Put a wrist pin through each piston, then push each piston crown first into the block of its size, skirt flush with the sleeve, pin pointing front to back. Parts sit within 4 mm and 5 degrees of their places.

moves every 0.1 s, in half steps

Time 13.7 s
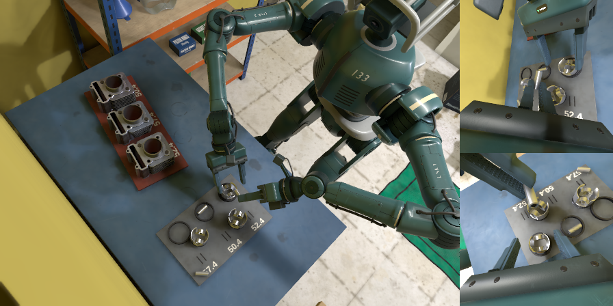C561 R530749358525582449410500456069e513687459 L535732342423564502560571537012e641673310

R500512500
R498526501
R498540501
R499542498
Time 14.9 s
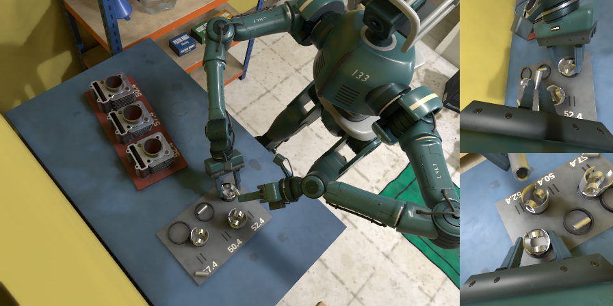C561 R530760358525582449410500456050e513693458 L535732342423564502560571537012e641673310

R500500500500500500490
R500500500500500500490
R500498500500500500490
R500486500
R498468501
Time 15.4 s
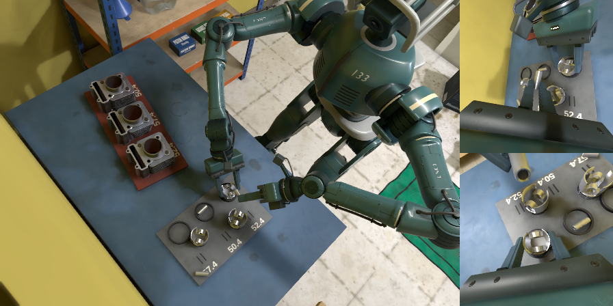C561 R530759358525582449410500456049e513692458 L535732342423564502560571537012e641673310

R493444508500498500500
R485426517500496500500
R470420533500494500500
R460424546500492500500 L498500504
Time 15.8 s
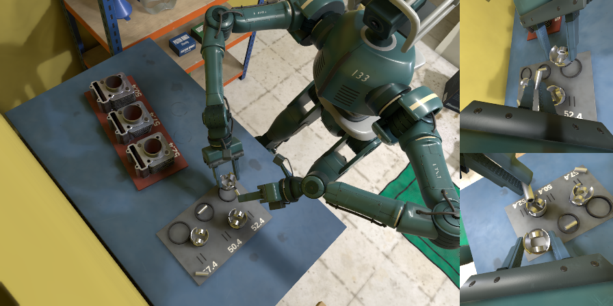C561 R526744362526582449411500454049e511685464 L535732342423564502560571537012e641673310

R456434551500492500500e489470551 L489498519
R458446547500492500500e492478542 L478498537
R468462534500494500500e496488534 L464498561
R480476523499496498500e497490520 L453498577501502502500
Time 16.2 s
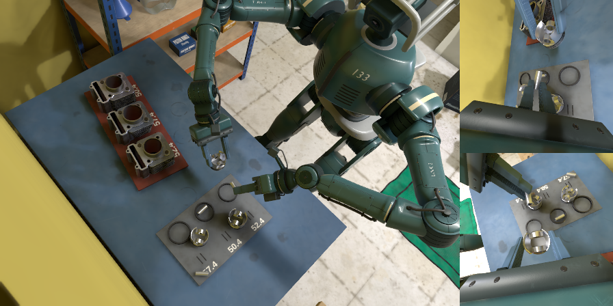C561 R518732371529582450414500449049e509681473 L530732349423564502560571537012e633673311

R490490510e499496508 L460498569
R497496502 L473496546
L489498521
L496498505
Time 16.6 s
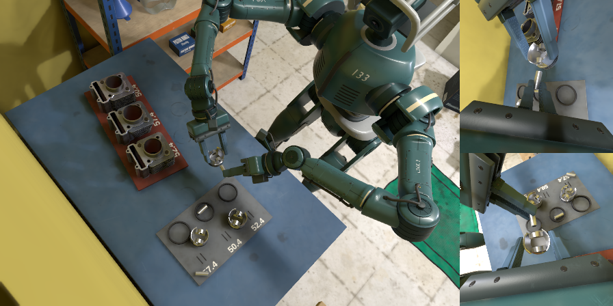C561 R517731373530582451414500448049e509680474 L524732360423564503560571537012e622674314

hold
L500500500
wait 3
L500500503
L496498505
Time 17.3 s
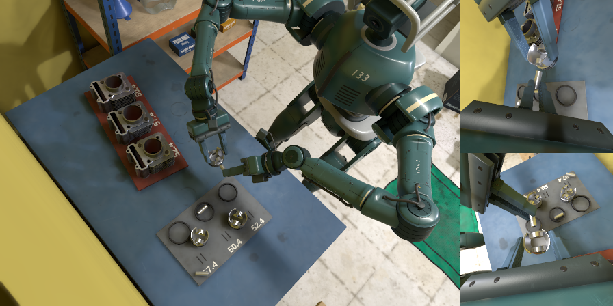C561 R517731373530582451414500448049e509680474 L524731360423564503560571537012e622674314

L495498509499498498500
L495498509
L495498509
R500498500 L495500509
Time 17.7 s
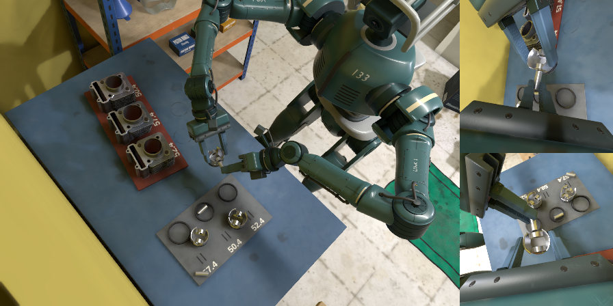C561 R517731373530582451414500448049e509680474 L522731362423564502560571537012e619673315

L495500509
L495500509
L493500510
L493500510
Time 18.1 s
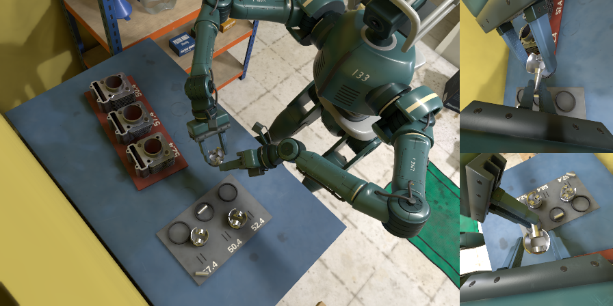C561 R516731373530582451414500448049e509680474 L521731364423564502560571537012e617674316

L495500509
L495500509
L496500508e492496503
Le495494504
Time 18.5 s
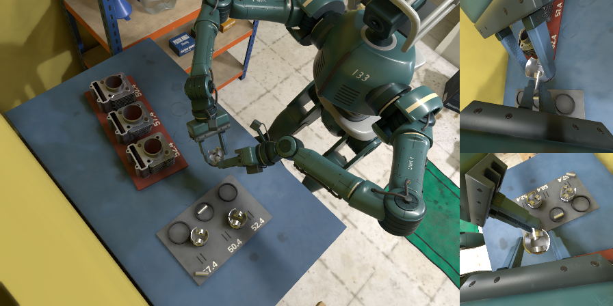C561 R516731373530582451414500448049e509680474 L520731366423564502560571537012e615674316

hold
hold
hold
L500500500500500500511
hold
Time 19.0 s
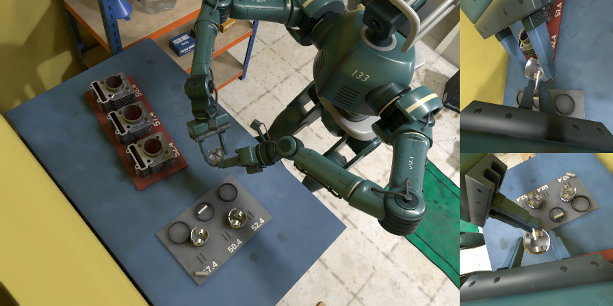C561 R517731373530582451414500448049e509680474 L520731366423564502560571537012e614673317

hold
hold
L502500496
L506500488501500502500
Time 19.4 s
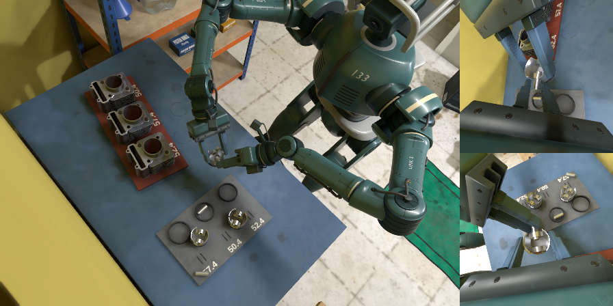C561 R516731373530582450414500448049e509680474 L520731366423564502560571537023e615673317

R500500500 L508498481504500502500
L510498477505502504500
L506496475510502507500
L499494476520502513500
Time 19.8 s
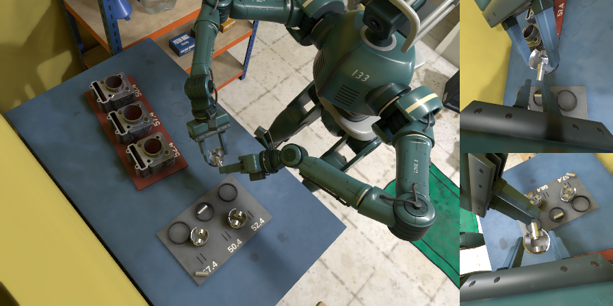C561 R516731373530582450414500448049e509680474 L522731361421562506558571540023e621675314

L491490482521504514500
L490492490518502514500
L490494500512502509500
L489498509
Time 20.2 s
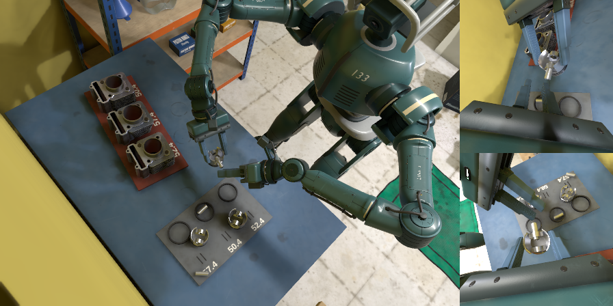C561 R516731373530582451414500448049e509680474 L520729359416553515553570548023e626680312

L489500516501500502500e485500504
L491502517
L492502516
L493504513
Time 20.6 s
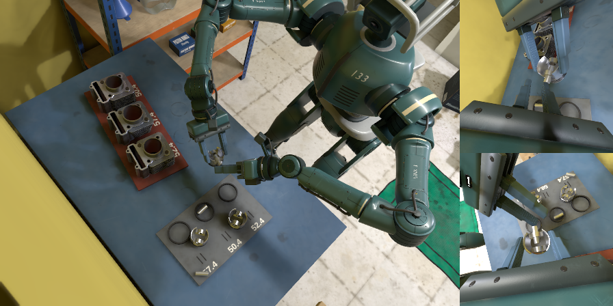C561 R516731373530582450414500448049e509681474 L518729362416552515552570548023e623681312

L496502511498504497500
L497496510491510495500
L497494510488514494500
L496498511490512493500
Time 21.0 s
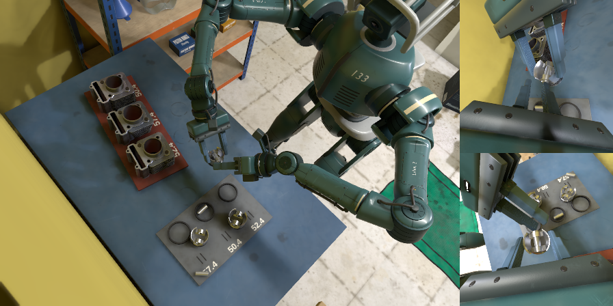C561 R516731373530582450414500448049e509681474 L517729365419556518557571541023e620677314

L495500506494508495500
L496500505
L504500495
L511500484
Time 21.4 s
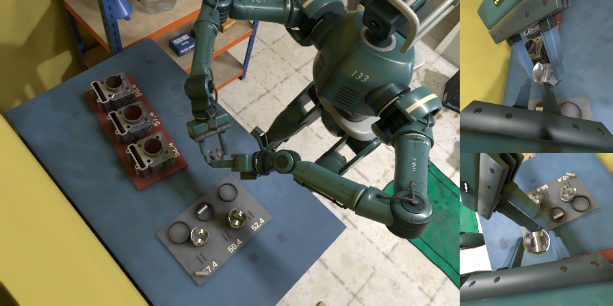C561 R516731373530582451414500448049e509681474 L516729365421558519560570537023e619673315

L520500470
L527500456
L524500462e534484492
L511500481e512488499
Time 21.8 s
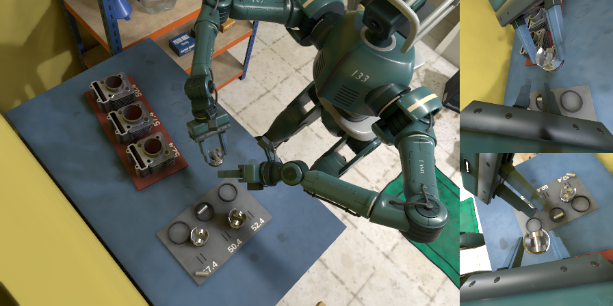C561 R517731373530582451414500448049e509680474 L521729358421558519560571537023e626672313

Le504494499
hold
hold
hold
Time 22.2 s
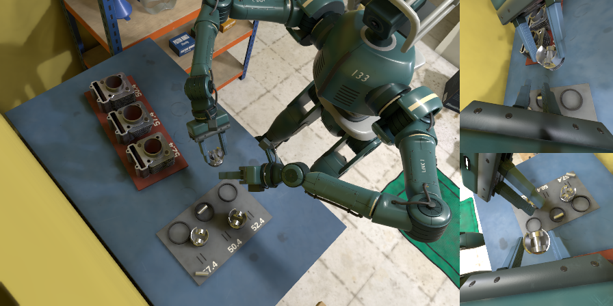C561 R516731373530582451414500448049e509680474 L521729357421558519560570537023e626671313

hold
R493504508501508502500 L495504491501486494503
R486508518500516500500 L493508480503470490507
R477514533499528498500 L488514471507454487500
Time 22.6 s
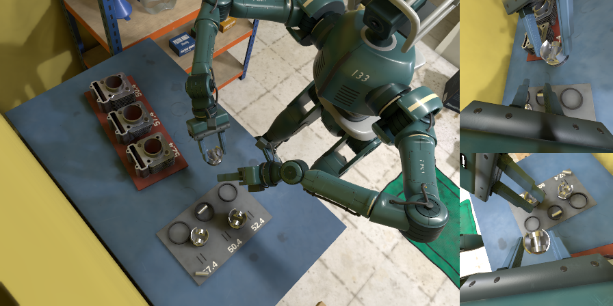C561 R515732374526582449412500453049e509680477 L521730355421561511559568544030e625672313

R469522544502540499500 L484518467511440484504
R461524555502548499500 L485520464513436485500e451510515
R456526561500554500500 L488520464516434488505e449504519
R456530564500556500500 L488518464517434489500e449504522
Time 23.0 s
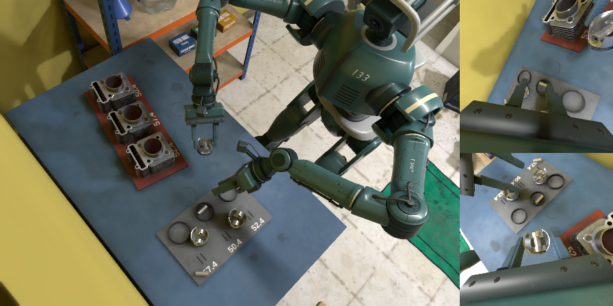C561 R507737386507582443401500487049e509677491 L518734347430569483538556574039e615675316

R458530563500554500500 L489520466518436491505e451510522
R456528564500556500500 L488520464521436494500e454512523
R456528567500556497500 L489520466520436497505
R456528567500556497500 L488518469520436500500
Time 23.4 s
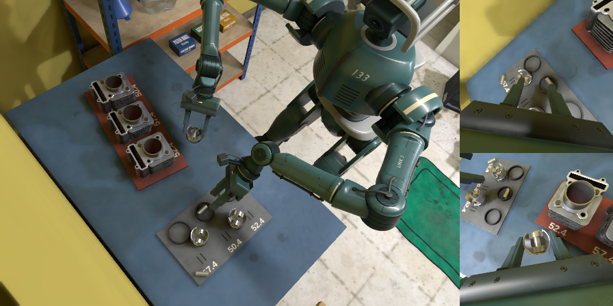C561 R498743400484582444404500528049e511675502 L515738340447577464499543590049e605678321

R456530567500556500500 L490520470521436504505
R456530567500558500500 L488518469520436507500
R457530569500558500500 L488518469519436508504
R458528567500554500500 L487518470516436511500
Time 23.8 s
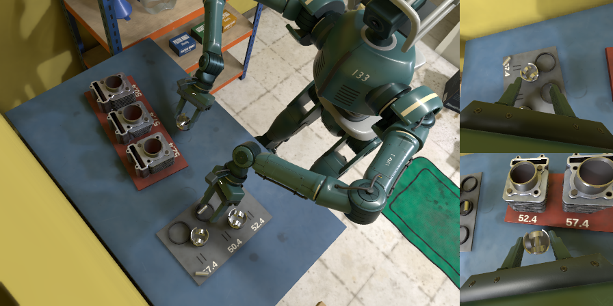C561 R488750415462581456424500565049e513680510 L513742333464581454454528584058e598683325

R463530564500550500500 L487518470514434515505e468518524
R476538544500536500500 L488518471512436516500e470514526
R487546523500518500500 L487516470509436518505
R495538509500506500500e497516492 L487518470507436520500
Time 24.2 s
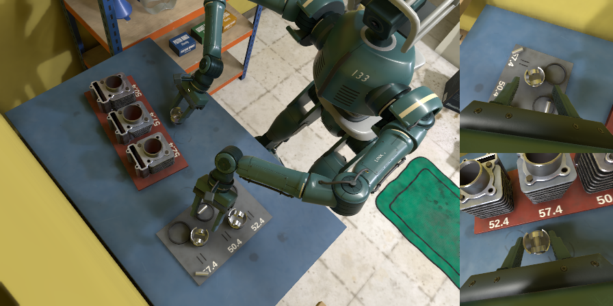C561 R483758425452581467444500583049e514685512 L510746326479583448417513554068e591687332

R498522501500502500500e496502488 L488516471505440519500
R502512499e497502492 L492514476502450516500
R500504500500500500519 L495510484500466513500
L494504492499482506500
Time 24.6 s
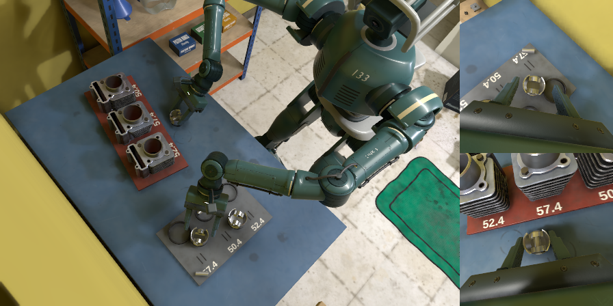C561 R482761425451581468445500583051e513685511 L508749321490582444402501519068e586691338

L498502497498494501503
L500500500500500500500
hold
hold
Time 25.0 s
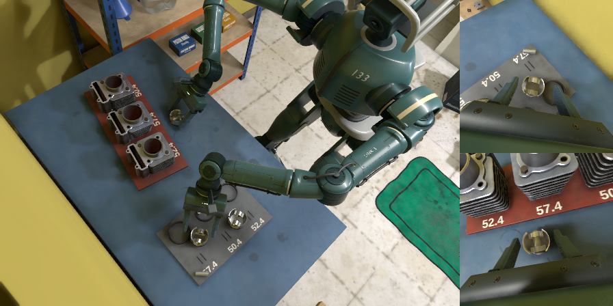C561 R482761425452581468445500583068e513686511 L508749321491582443401500517071e585691338

hold
hold
L501508494500502500500
L503518490500504500500
L503530490500504500500
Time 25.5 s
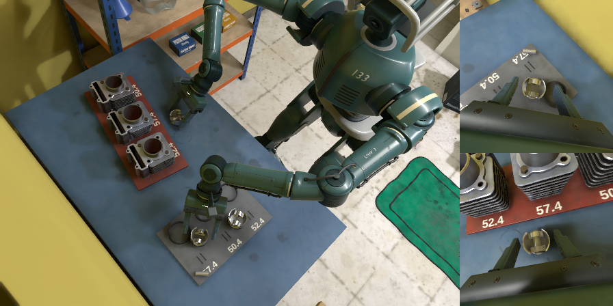C561 R482761425452581468445500583068e513686511 L508752319490582444402500518071e586692338

L502536493
L502532496500502500500
R500498500 L500522500
R502482499 L500510500
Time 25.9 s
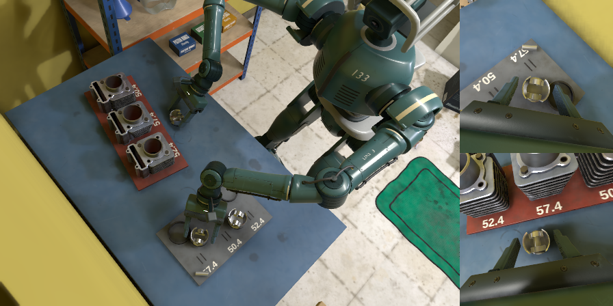C561 R482761425452581468445500583068e513686511 L508758319489582444402500519071e586695338

R502464493500500500495 L500504500500500500460
R512448470502498499500 L500500500500500500460
R523442442503494498489 L500498500500502500460
R531464416504492495500e480476425 L502482499500504500460
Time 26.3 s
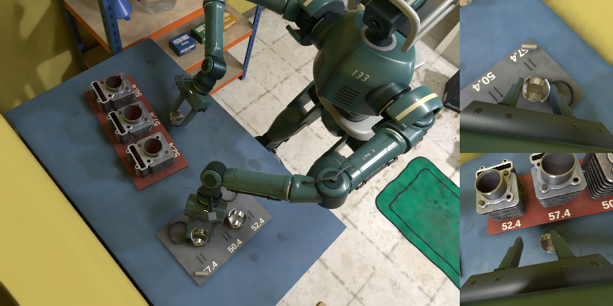C561 R486750416453582467443500582056e512681507 L508757319489582444402501520052e586695338

R539490400504492495493e479484400 L504466499500512500490
R543502391504492495500e484492391 L513462500500534500490
R543504389505490494493e492502388 L524468499500554500490
R543502389505490494500e500506392 L532472498500562500500
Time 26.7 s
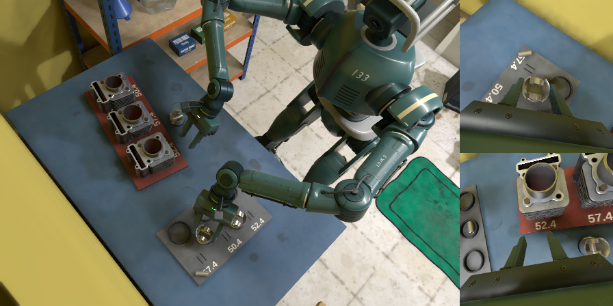C561 R494750392460586468437500578042e509679484 L512750319473582449412501548051e595690328

R544504393504490495492e510502391 L531476501500566500500
R542506394504492495500 L530480502500566500500
R541504393504492495493 L530478502500566500500
R543502389504490495500 L532474503500566500500
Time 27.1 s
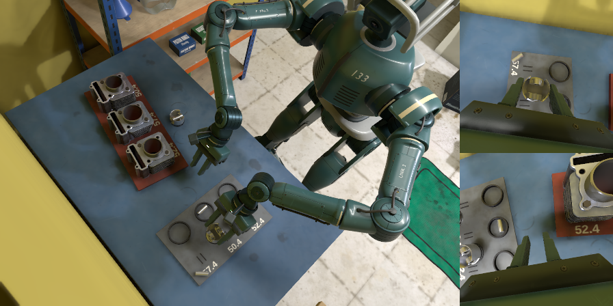C561 R504751369465588468432500574027e512681461 L519745319452582469446501584051e613687316

R541504393505490496493 L534480504500566500500
R539504397505490496500 L535480506500566500500
R536504409504492495500 L536478505500566500500
R526502432502494496500 L538478504499566498500
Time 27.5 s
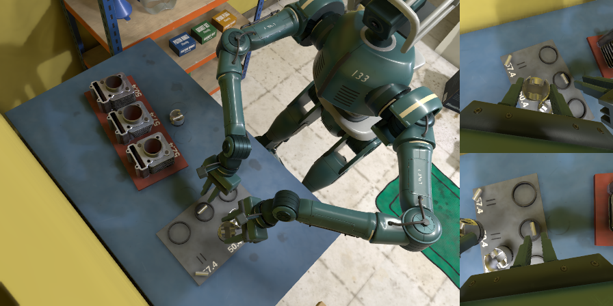C561 R512752348471591470428500569020e523686440 L527741321443582496493500600051e629685311

R514502456 L538480504499566498500
R506500478 L539480505499568498500
R501500494498498501497 L540480507499568498500
L542480505502566499500e516502498
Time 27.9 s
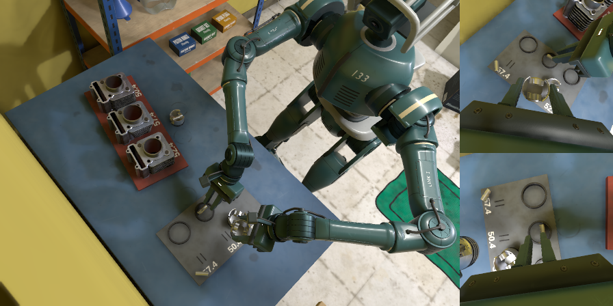C561 R513752343471591469427500568017e527687434 L535736322448582523542500591051e638686309

R498500501500500500500 L544480504502568499500
L544480504500566500500
L544482504500564500500
L535486503499552498500
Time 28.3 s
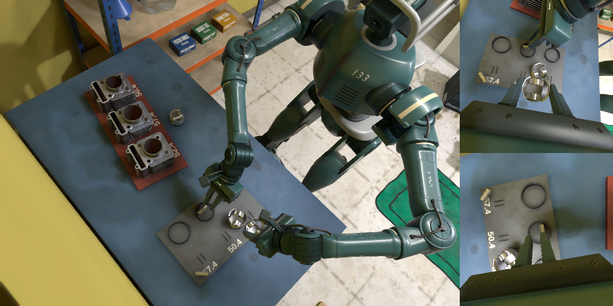C561 R513752343471591469427500568017e527687434 L545732323464582545579500562051e638687309

L524490502499536498500
L511494501500518500500
L503498500500506500500
hold
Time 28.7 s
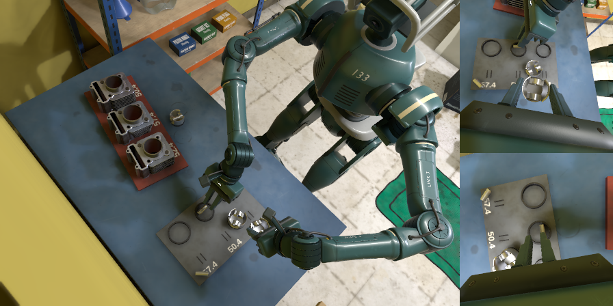C561 R513752343471591469427500568017e527687434 L547731323470582549586500552051e637687309

L500500500
R498502501
R490510503
R480520503
R480534503
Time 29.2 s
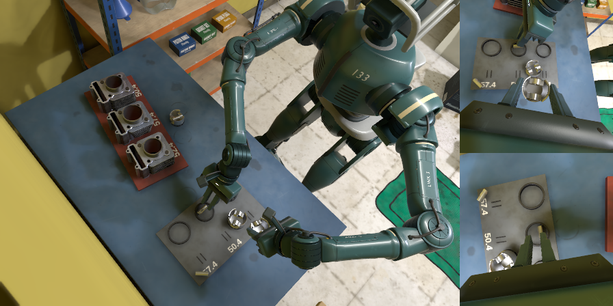C561 R511754344471591469427500568017e527688434 L547731323470582549585500552051e637687309

R487544503
R496538501
R500528500
R505514496
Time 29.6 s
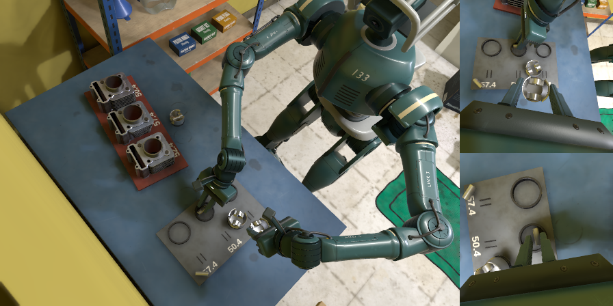C561 R509762344471591469427500568017e527693434 L547731323470582549585500552051e637687309

R508504491
hold
R503502498
R500504500
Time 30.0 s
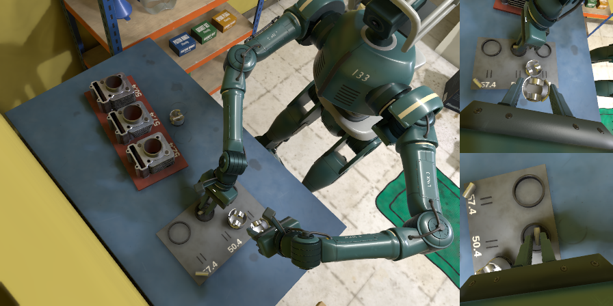C561 R511763343471591469427500568017e529694433 L547731323470582549585500552051e637687309

R500508500
R500508500
R500508500
hold
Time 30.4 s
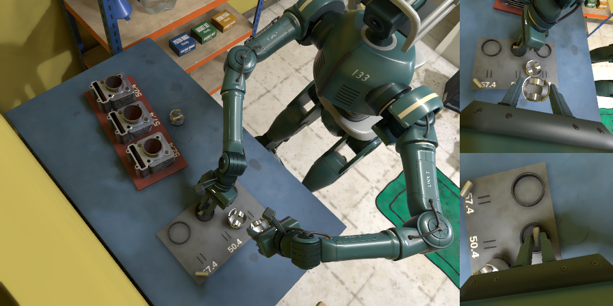C561 R511765343471591469427500568017e529695432 L547731323470582549585500552051e637687309

R500502500
R500502500500500500483
hold
hold
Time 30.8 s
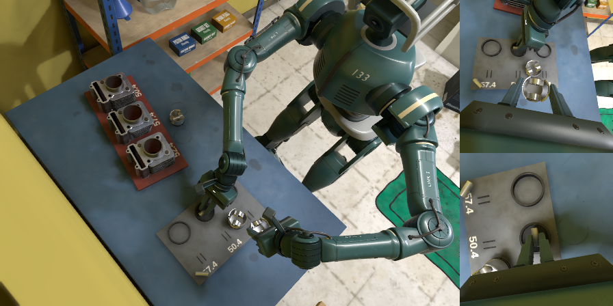C561 R510765343471591469427500568012e529695432 L547731323470582549585500552051e637687309

hold
hold
hold
R501484504503496500500 L488500517
R499464516505490504500 L476500538
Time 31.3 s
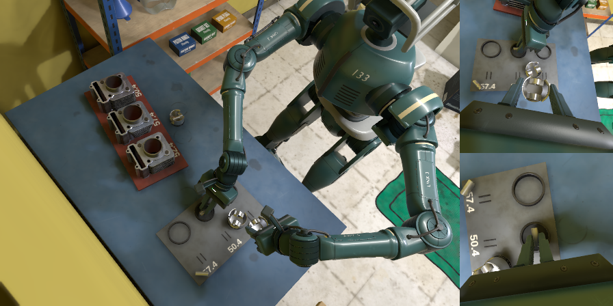C561 R511762344471591470425499567012e528694433 L545731325470582549585500552051e636687310

R492454542511474511500 L460498569
R488456567517456519500 L447498589e450492508
R487458581520446525500 L440498602e441490512
R484460588519442531500 L436498607e432494517
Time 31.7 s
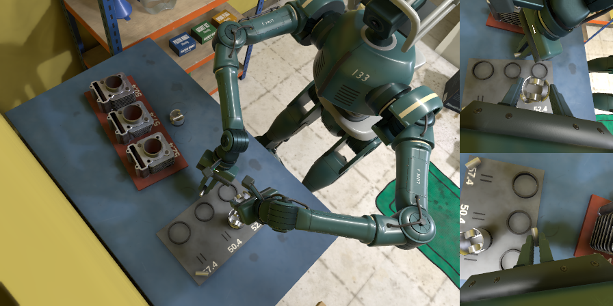C561 R508753358466589470410479538012e519684444 L533731345471582549585500552051e626686311

R485460585513442533500 L436498607501500502500e426498522
R485460582510442535500e468442593 L438498606e425496530
R484460581505442536500e474450598 L440498602e424494533
R485458579501442534500e480458609 L442498595e427494536
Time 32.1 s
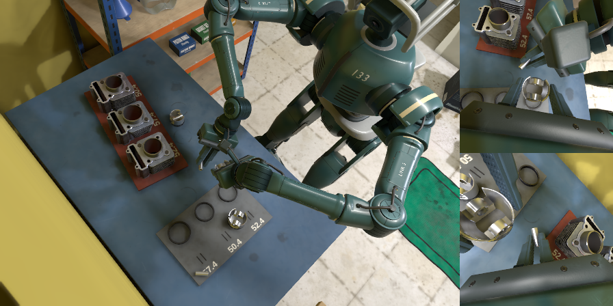C561 R505744376459581458412453495012e512672464 L520731368471582549585499552051e609685318

R487458578496442534500e486470622 L456498571
R490458573490442533500e495480628 L473498546
R501462557488446530500 L487498523501500502500
R508466537487452525500
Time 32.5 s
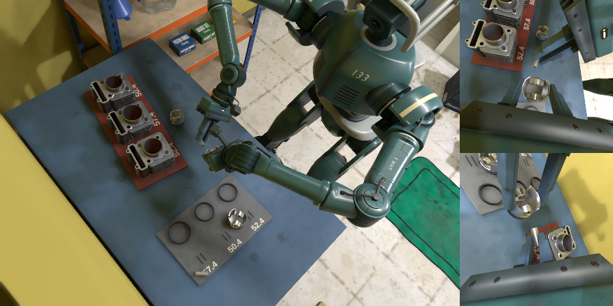C561 R504735390464568436433433467012e511668491 L514731377470582549585500552051e601684323

R515480503491470515500
R520492477496488505500
R515500476
hold
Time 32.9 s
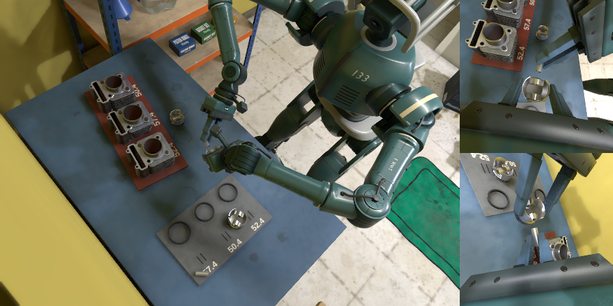C561 R507733387467565431440429463012e511669493 L515731376470582549585500552051e601684323

R500500500
hold
R500500500
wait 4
R502500496
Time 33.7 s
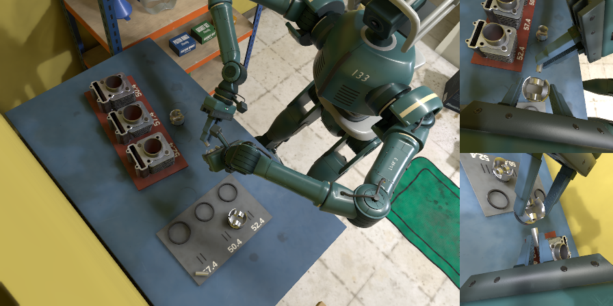C561 R507733388467564431440429463012e511669493 L514731376470582549585500552051e601684323

R505500494497498500500
R505500491
R504500492
R505500491
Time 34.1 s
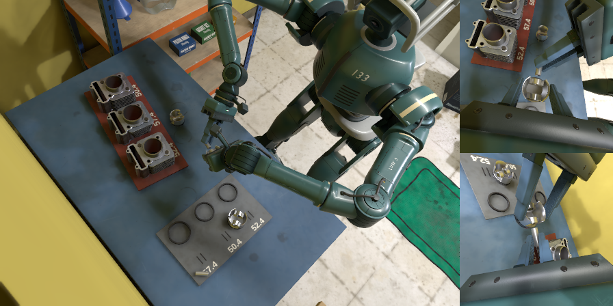C561 R508734386468564430440429463012e510670492 L514731376470582549585500552051e601684323

R507500492
R507500492
R504500492
R504500492
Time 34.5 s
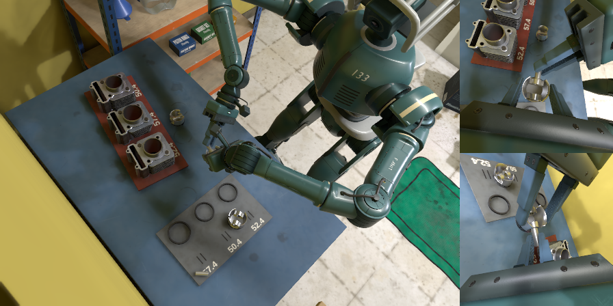C561 R509734384468564430440429463012e510670490 L514731376470582549585500552051e601684323

R507500492
R507500492e500492490
R504500492
hold
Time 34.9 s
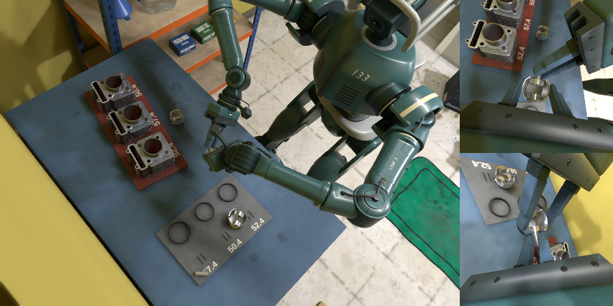C561 R511733382468564430440429463012e510669488 L515731376470582549586500552051e601684323

R502500499
hold
hold
R500500500500500500511
hold
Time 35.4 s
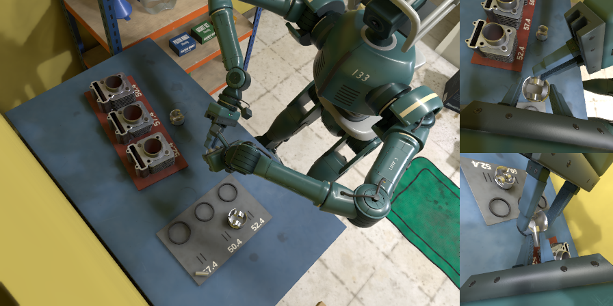C561 R511733382468564430440429463019e510669487 L515731376470582549586500552051e601684323

hold
hold
R498500501
R495500506
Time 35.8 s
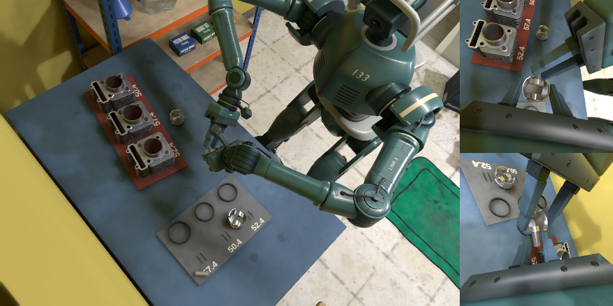C561 R511733382468564430440429463023e510669488 L514731376470582549585500552051e601684323

R488498514499500498500
R481498525495500496500
R475496530492498496500
R474494522484498492500 L500500500
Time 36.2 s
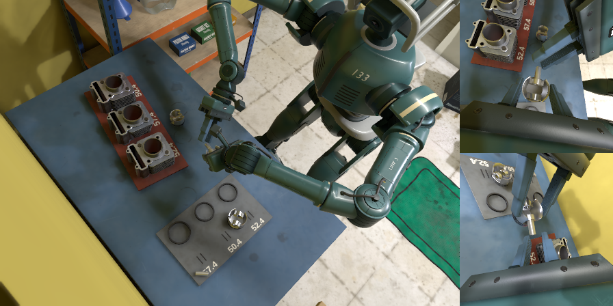C561 R506733387470561427438429466023e511670495 L514731376470582549585500552051e601684323

R478492507479498489500
R483492498479498489500
R490492493484498492500
R502496486491498495500
